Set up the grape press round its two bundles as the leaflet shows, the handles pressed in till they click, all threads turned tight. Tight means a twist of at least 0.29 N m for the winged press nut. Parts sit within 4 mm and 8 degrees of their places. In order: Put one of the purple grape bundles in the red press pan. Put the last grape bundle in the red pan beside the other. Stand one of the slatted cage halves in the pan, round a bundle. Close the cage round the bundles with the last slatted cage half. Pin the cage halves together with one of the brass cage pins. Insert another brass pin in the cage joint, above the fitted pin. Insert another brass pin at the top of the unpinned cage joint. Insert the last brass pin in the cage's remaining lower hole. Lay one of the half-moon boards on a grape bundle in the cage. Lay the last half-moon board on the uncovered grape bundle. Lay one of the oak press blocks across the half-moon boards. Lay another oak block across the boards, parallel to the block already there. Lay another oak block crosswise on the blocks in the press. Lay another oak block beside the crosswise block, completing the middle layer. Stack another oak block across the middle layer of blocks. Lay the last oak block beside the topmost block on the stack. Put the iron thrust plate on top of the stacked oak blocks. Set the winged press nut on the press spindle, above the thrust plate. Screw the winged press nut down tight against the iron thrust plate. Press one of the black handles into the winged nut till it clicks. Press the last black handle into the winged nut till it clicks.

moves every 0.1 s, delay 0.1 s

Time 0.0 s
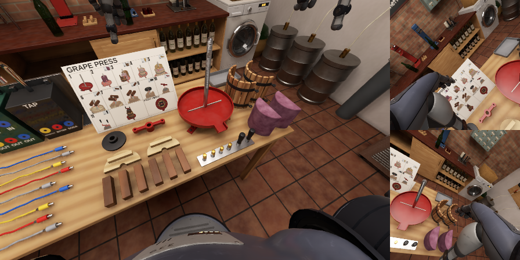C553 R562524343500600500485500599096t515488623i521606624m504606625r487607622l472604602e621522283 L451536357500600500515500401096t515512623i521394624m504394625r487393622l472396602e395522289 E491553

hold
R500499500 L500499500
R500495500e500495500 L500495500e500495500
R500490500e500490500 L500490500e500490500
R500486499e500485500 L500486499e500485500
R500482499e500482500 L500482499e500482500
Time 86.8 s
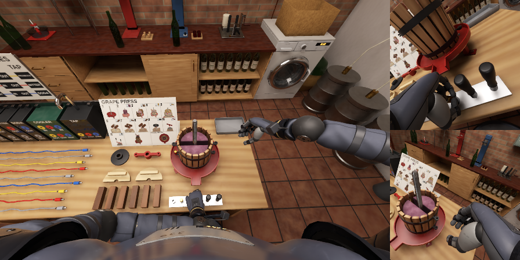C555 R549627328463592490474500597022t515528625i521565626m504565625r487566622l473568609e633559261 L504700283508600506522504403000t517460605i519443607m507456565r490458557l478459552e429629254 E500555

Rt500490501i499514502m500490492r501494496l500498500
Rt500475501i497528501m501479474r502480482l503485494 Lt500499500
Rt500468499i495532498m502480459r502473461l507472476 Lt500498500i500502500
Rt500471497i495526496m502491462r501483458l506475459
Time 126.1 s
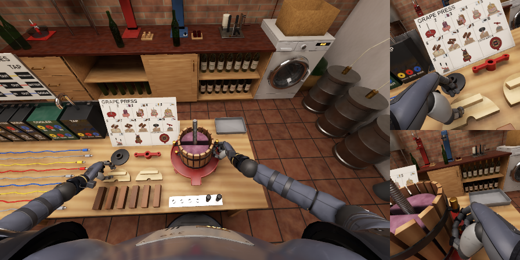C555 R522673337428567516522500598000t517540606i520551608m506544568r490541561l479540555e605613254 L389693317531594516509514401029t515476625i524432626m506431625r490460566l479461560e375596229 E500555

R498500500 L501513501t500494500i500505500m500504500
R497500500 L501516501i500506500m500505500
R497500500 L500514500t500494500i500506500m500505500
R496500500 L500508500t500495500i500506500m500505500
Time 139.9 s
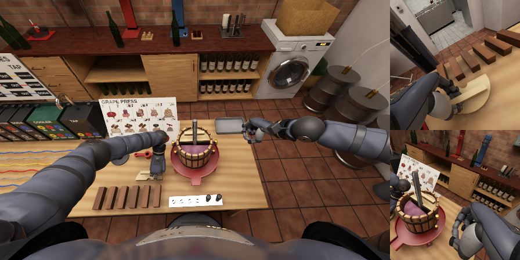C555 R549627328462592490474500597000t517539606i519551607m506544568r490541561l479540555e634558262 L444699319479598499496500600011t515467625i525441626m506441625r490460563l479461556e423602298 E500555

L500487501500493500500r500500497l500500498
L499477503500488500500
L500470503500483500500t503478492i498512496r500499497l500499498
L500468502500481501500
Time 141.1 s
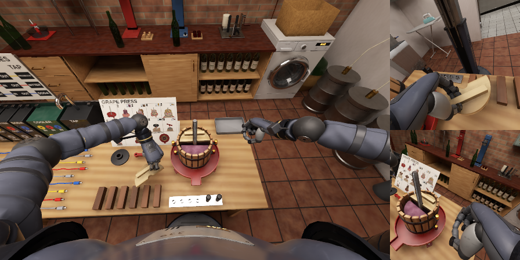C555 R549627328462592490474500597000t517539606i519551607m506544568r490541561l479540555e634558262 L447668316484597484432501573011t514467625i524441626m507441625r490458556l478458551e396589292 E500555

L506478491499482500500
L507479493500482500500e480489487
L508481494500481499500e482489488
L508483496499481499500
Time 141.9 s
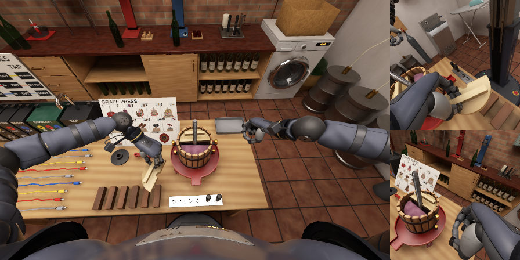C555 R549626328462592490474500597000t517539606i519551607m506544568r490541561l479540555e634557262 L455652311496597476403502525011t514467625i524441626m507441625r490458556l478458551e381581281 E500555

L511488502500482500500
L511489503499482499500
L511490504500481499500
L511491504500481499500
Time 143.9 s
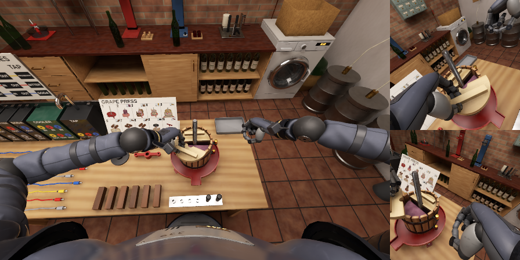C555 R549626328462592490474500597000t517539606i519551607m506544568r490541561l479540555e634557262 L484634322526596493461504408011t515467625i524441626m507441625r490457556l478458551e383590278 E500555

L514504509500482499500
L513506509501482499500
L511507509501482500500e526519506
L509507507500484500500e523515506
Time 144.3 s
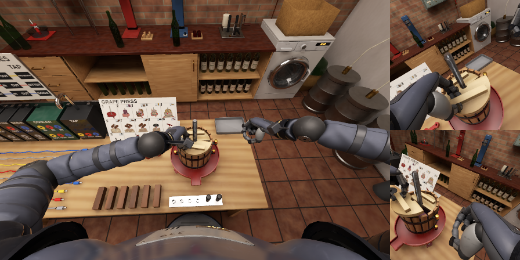C555 R549626328462592490474500597000t517539606i519551607m506544568r490541561l479540555e634557262 L490636326528596500484504401011t515467625i524441626m507441625r490457556l478458551e394600281 E500555

L507506506500487500500
L504503503500492500500
hold
L500500500
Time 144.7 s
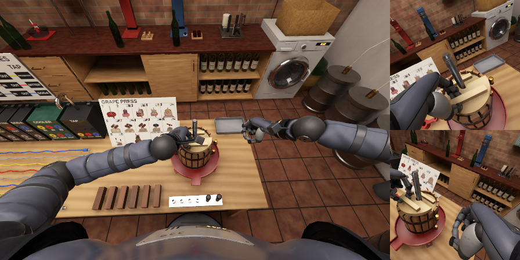C555 R549626328462592490474500597000t517539606i519551607m506544568r490541561l479540555e633557262 L493638329528596505504504400011t515467625i524441626m507441625r490457556l478458551e402605282 E500555

hold
hold
hold
hold
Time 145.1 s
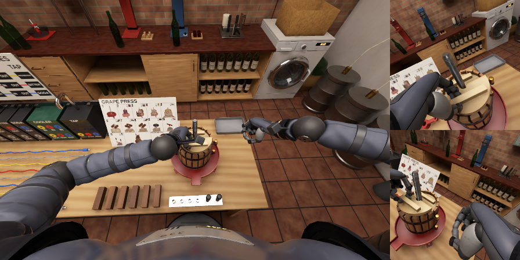C555 R549626328462592490474500597000t517539606i519551607m506544568r490541561l479540555e634557262 L493638329528596505504504400011t515467625i524441626m507441625r490457556l478458551e402606282 E500555

L501500500
hold
Lm499508497
hold
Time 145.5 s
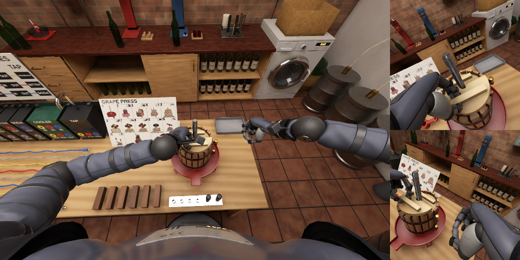C555 R549626328462592490474500597000t517539606i519551607m506544568r490541561l479540555e634557262 L493638329528596505504504400011t515467625i524441626m507441625r490457556l478458551e403606282 E500555

hold
L499500501
Ri500499499 L497501503499500500500
L496501504
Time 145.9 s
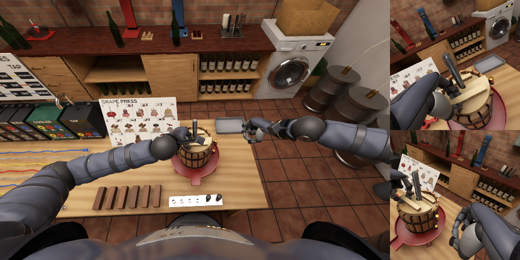C555 R549626328462592490474500597000t517539606i519551607m506544568r490541561l479540555e634557262 L493638329528596505504504400011t515467625i524441626m506441625r490457556l478458551e402606282 E500555

L497502503499501500500
L498506501
L499510500
L499514499
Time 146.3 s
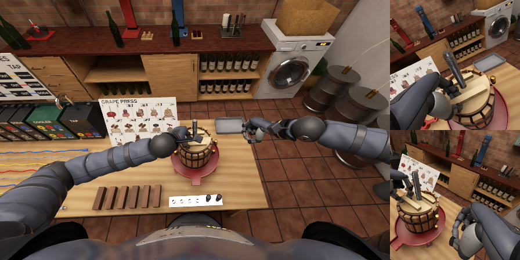C555 R549626328462592490474500597000t517540606i519551607m506544568r490541561l479540555e634557262 L492640330528596503503503400011t515467625i524441626m506441625r490457556l478458551e401605282 E500555

L500515500
L500515500
L501513499
L501507500
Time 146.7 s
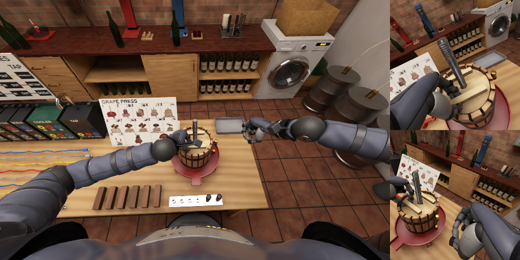C555 R549626328462592490474500597000t517540606i519551607m506544568r490541561l479540555e634557262 L492647330528596503503503400011t515467625i524441626m506441625r490457556l478458551e402607280 E500555

hold
hold
Lt502478492m500507497
Lt501484495i499510497m500505498
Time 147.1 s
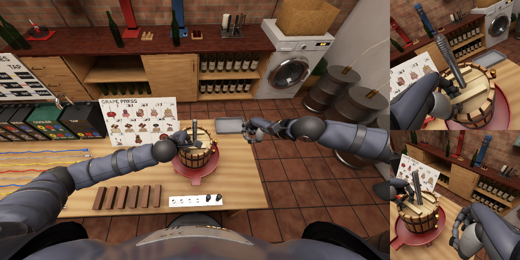C555 R549626328462592490474500597000t517540606i519551607m506544568r490541561l479540555e634557262 L492648330528596504503503400011t515467625i524441626m506441625r490457556l478458551e402607279 E500555

Lt500494498i500503499m500502499
Lt500501500i500499500m500499500
Lt500502500i499498500m500498500
Lt500503500i499497500m500497500
Lt500504500i499496500m500496500
Li500495500m500494501r500502504l501502504
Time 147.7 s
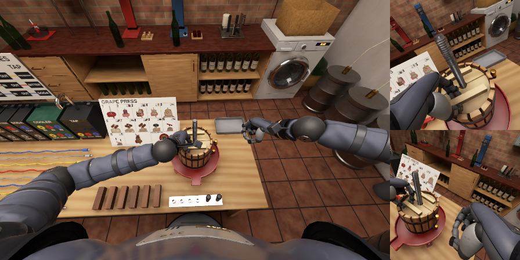C555 R549626328462592490474500597000t517540606i519551607m506544568r490541561l479540555e634557262 L492648330528596503503503400016t515470625i523439626m506439624r490457556l478458551e402607279 E500555

Lt500501500i500497499m500494501r500501504l500501503
Lm500495501r500502507l501502506
Li500500499m500496501l500501503
L500499500r500501505l500500503
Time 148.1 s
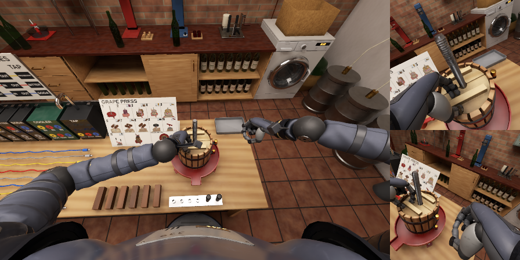C555 R549626328462592490474500597000t517540606i519551607m506544568r490541561l479540555e634557262 L492648330528596503503503400023t515472625i523434626m506434625r490459561l478460555e402607279 E500555

L498494500i500501500r500500502l500500502
Ri500498499 L494488500r500500502e494492504
L487480496500504501500t500499500m500503500
L480476491499508501500t500504500i500495500m500499500l501500501
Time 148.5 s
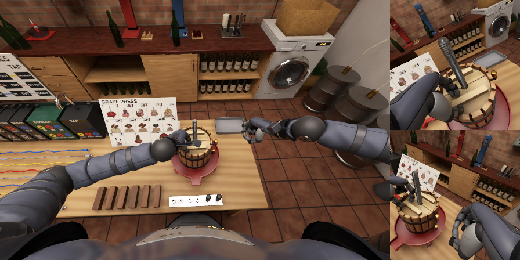C555 R549626328462592490474500597000t517540606i519551607m506544568r490541561l479540555e634557262 L491645330528596504503503400024t515472625i523435625m506431626r490460565l478460558e400606280 E500555

L476485485499513501500t500510500i500489500m500493500
L476497480499517501500
L477508477499519501500
L479514477499519501500
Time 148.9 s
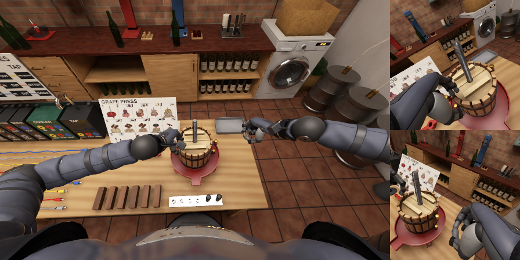C555 R549626328461592490474500597000t517540606i519551607m506544568r490541561l479540555e634557262 L482639325526597499488502401035t515478625i523428625m506428626r490460566l479460559e387597276 E500555

L480517478498519501500
L481517478498519501500
L480517478499519501500
L480517477499519501500
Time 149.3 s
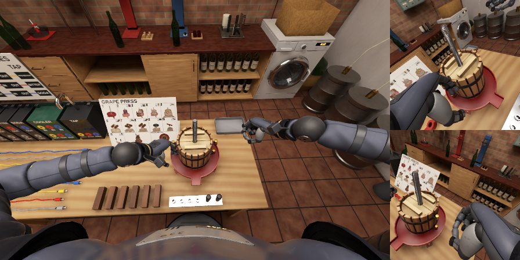C555 R549626328461592490474500597000t517540606i519551607m506544568r490541561l479540555e634557262 L472646314522597489457499410042t515481625i523424625m506425626r490460566l479460559e376587268 E500555

L480517478499519501500
L481519479499519501500
L483521482499518501500
L485524485499518502500e498489507
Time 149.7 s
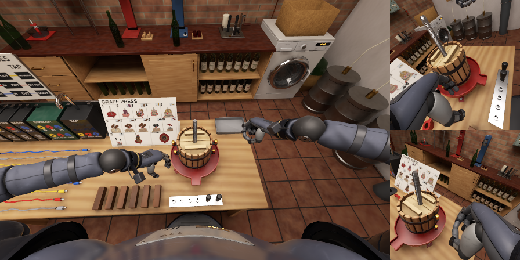C555 R549626328462592490474500597000t517540606i519551607m506544568r490541561l479540555e634557262 L463654304516597482433497426042t515481625i523424625m506425626r490460566l479460559e370579263 E500555

L487528488499519502500
L489532492500520502500
L491536495500519501500
L492538498500519501500
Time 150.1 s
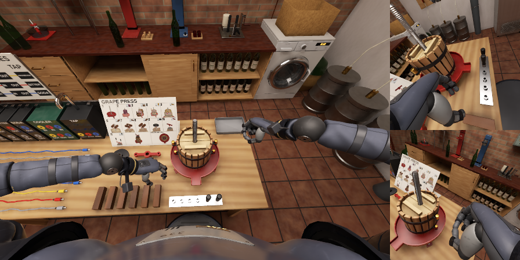C555 R549626328462592490474500597000t517540606i519551607m506544568r490541561l479540555e634557262 L457666298508597478415495448042t515481625i523424625m506425626r490460566l479460559e371577268 E500555

L493537499500519502500
L494535499500519502500
L495533498500519502500
L495530498501519501500
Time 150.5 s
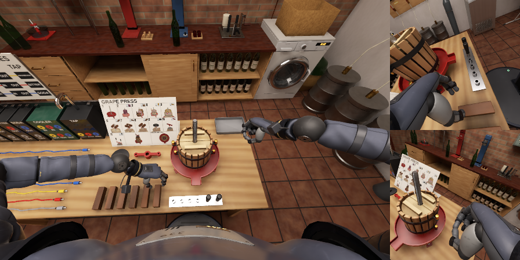C555 R549626328462592490474500597000t517540606i519551607m506544568r490541561l479540555e634557262 L453682297499597476404493473042t515481625i523424625m506425626r490460566l479460559e378583275 E500555

L496524499501516501500
L497517499501511501500
L498508500501506501500
L499503500
